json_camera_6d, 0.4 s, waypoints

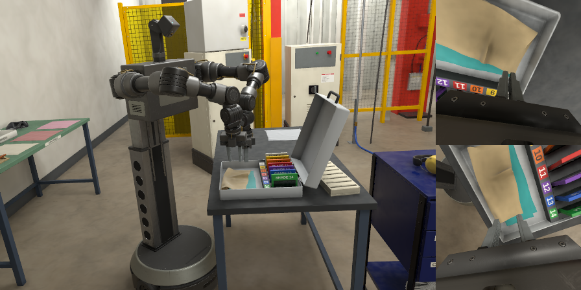R 76 58 1463, 9 89 44, 97 1 -23, 35. L 141 70 1651, 6 95 31, 0 -31 95, 4. Base. Camera 662, -6 -95 -31
{"right": {"position": [0.076, 0.058, 1.463], "rotation": [0.214, -0.446, 0.869, 0.972, 0.013, -0.233], "gripper": 0.035}, "left": {"position": [0.141, 0.070, 1.651], "rotation": [-0.998, 0.056, 0.013, -0.005, -0.313, 0.950], "gripper": 0.004}, "base": [0.000, 0.000, 0.000]}

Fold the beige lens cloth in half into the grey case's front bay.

{"right": {"position": [0.076, 0.058, 1.463], "rotation": [0.214, -0.446, 0.869, 0.972, 0.013, -0.233], "gripper": 0.035}, "left": {"position": [0.139, 0.126, 1.657], "rotation": [-0.996, 0.050, 0.068, 0.049, -0.312, 0.949], "gripper": 0.000}, "base": [0.000, 0.000, 0.000]}
